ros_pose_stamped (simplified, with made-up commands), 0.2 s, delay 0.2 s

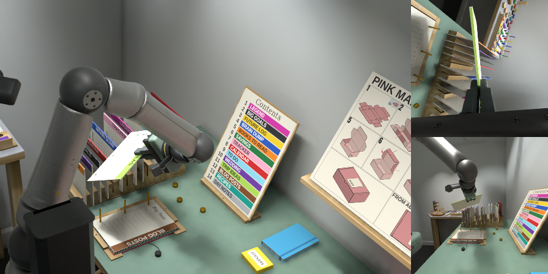R 212 -366 267, 83 26 -50, 37 41 83, 2. Camera -1069 356 1282, 68 -49 -54, -56 -83 6
pose: {position: {x: 0.2124, y: -0.3665, z: 0.2666}, orientation: {x: 0.407, y: 0.763, z: 0.357, w: 0.354}}
gripper: {position: 0.0024}

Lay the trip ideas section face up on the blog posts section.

pose: {position: {x: 0.1714, y: -0.3591, z: 0.1795}, orientation: {x: 0.505, y: 0.602, z: 0.439, w: 0.436}}
gripper: {position: 0.0000}
